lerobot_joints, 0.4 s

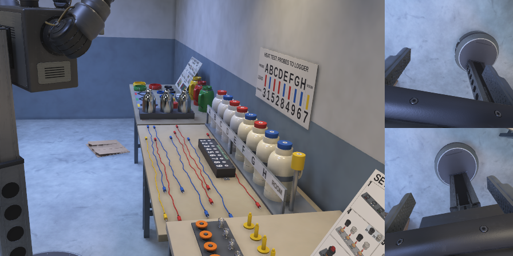R joints 135 0 -80 110 -80 45 -151, 312 24 1344, 0 0 -100, 0 -100 0, 110. L joints -11 136 12 118 -62 36 138, 389 459 1269, 0 0 -100, 0 -100 0, 110. Torso joints 858. Base. Camera -518 -1416 1460, 67 67 -31, 72 -69 5
{"right_j1.pos": 135.0, "right_j2.pos": -0.4, "right_j3.pos": -79.7, "right_j4.pos": 110.2, "right_j5.pos": -79.5, "right_j6.pos": 44.8, "right_j7.pos": -150.8, "right_grip.pos": 100, "left_j1.pos": -11.4, "left_j2.pos": 135.7, "left_j3.pos": 12.3, "left_j4.pos": 118.5, "left_j5.pos": -62.0, "left_j6.pos": 36.4, "left_j7.pos": 137.7, "left_grip.pos": 100, "t1.pos": 857.6, "forward.pos": 0.0, "left.pos": 0.0, "turn_left.pos": 0.0}

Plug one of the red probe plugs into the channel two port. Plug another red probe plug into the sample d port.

{"right_j1.pos": 134.9, "right_j2.pos": -0.5, "right_j3.pos": -79.9, "right_j4.pos": 109.9, "right_j5.pos": -79.6, "right_j6.pos": 44.8, "right_j7.pos": -151.1, "right_grip.pos": 100, "left_j1.pos": -11.7, "left_j2.pos": 135.8, "left_j3.pos": 12.3, "left_j4.pos": 118.1, "left_j5.pos": -62.0, "left_j6.pos": 36.6, "left_j7.pos": 137.6, "left_grip.pos": 100, "t1.pos": 857.6, "forward.pos": 108.2, "left.pos": 1.2, "turn_left.pos": 1.5}
